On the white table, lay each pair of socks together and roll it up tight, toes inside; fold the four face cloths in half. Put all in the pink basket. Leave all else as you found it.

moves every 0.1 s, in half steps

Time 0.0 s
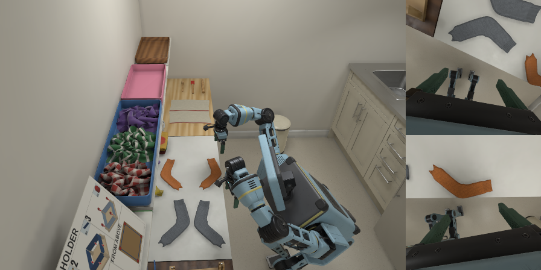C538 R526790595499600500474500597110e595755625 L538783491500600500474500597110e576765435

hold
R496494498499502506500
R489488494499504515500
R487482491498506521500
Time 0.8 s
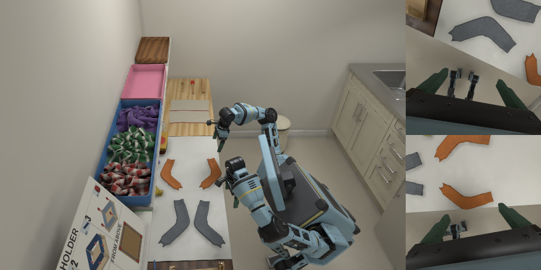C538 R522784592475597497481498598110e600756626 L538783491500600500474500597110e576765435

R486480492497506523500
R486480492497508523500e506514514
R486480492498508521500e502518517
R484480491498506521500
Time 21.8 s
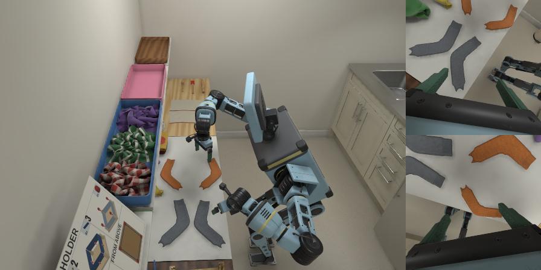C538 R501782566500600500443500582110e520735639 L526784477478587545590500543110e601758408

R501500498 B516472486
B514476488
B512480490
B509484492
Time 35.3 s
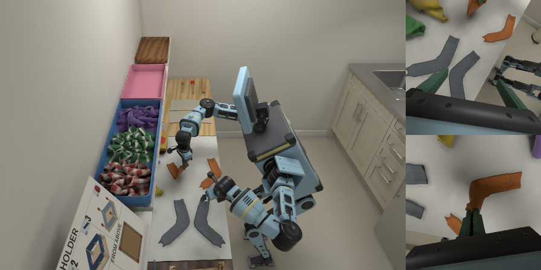C538 R476807570500600500449500586004e507751640 L515784492480586546592500539110e585758422

R522446535
R521446536500494500500
R518446535500488500500e513470534
R516446534500486500500e515466531
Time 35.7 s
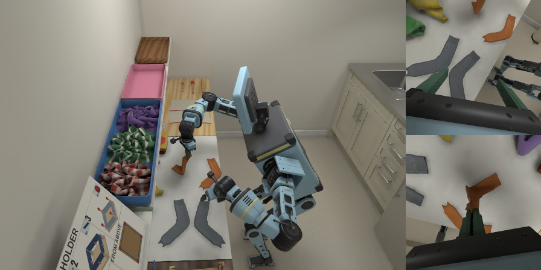C538 R481795578500600500444500583004e510745649 L515784492480587546592500539110e585758422

R514442533500484500500
R513442534501484498500
R513444534501484498500
R513444534500484500500
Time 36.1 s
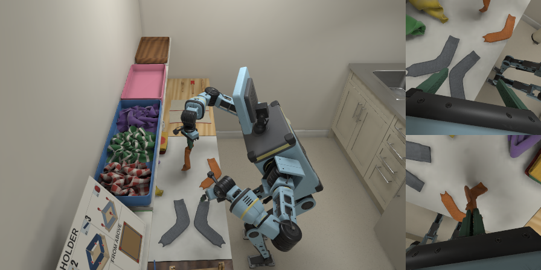C538 R483783585500600500435500576004e513739655 L515784492480586546592500539110e585758422

R512444533500482500500
R513446532500482500500
R512452529500482500500
R510460524500476500500e514482516
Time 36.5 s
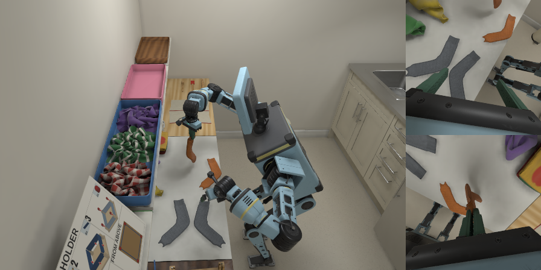C538 R486772592500600500425500566004e516736661 L515784492480587546592500539110e585758422

R508468518500468500500e511486513
R508474515500464500500e506496510
R507480513500464500500e504500509
R505490507500478500500e503498504
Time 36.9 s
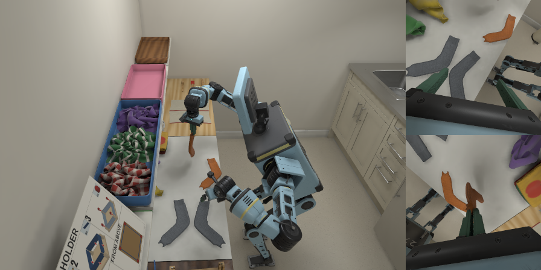C538 R488766595500600500411500545004e518734663 L515784492480587546592500539110e585758422

hold
R500500500
hold
hold
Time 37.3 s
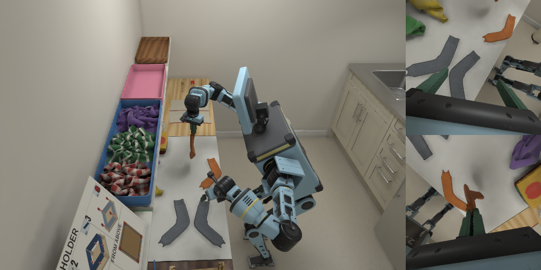C538 R488766595500600500410500544004e518734663 L515784492480587546592500539110e585758422

hold
hold
R502492505500484500500
R506482510500468500500
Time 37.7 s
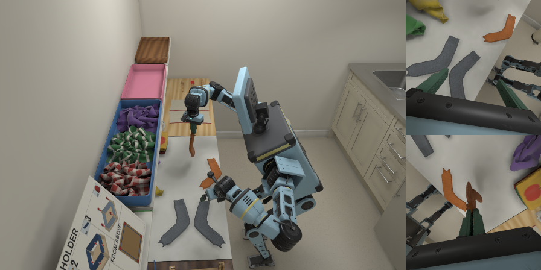C538 R488765596500600500407500537004e518734663 L515784492480587546592500539110e585758422

R509478514500462500500e510486510
R509480514500462500500e515476510
R508480511500464500500e513482509
R508482511500464500500
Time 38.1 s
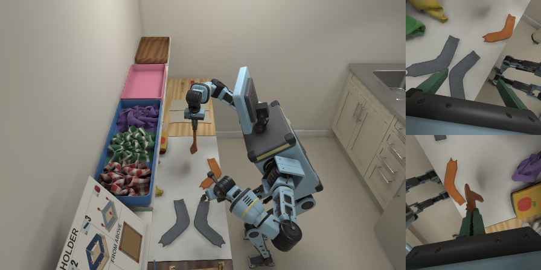C538 R490761598500600500401500510004e520730665 L515784492480587546592500539110e585758422

R509486509500464500500
R510488507500464500500
R512492507500464500500
R514496503499462502500
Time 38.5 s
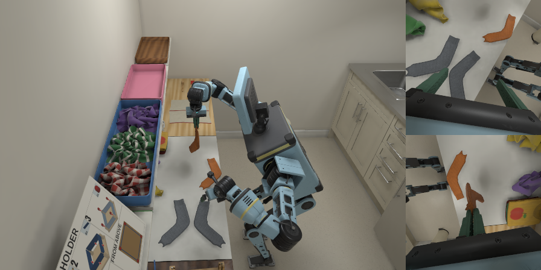C538 R492758600500600501402500483004e521731666 L515784492480587546592500539110e585758422

R515498501500462500500e503500506
R515500501500464500500e508490506
R515500501500464500500e511486508
R513500500498464499500e508492506
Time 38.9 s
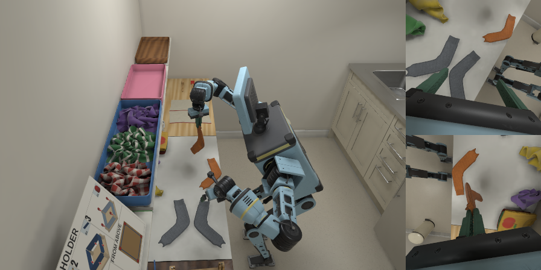C538 R495758600500600501410501456004e522730668 L515784492480587546592500539110e585758422

R514498499498464499500
R516500500500464500500
R515500501499462502500
R513500500499462502500
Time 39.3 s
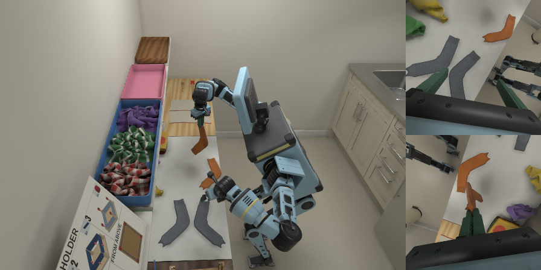C538 R499758600500600500426500433004e522731669 L515784492480587546592500539110e585758422

R513500500500464500500
R515500501500464500500e503500504
R515500501500464500500e508492506
R513500500500466500500e511486508
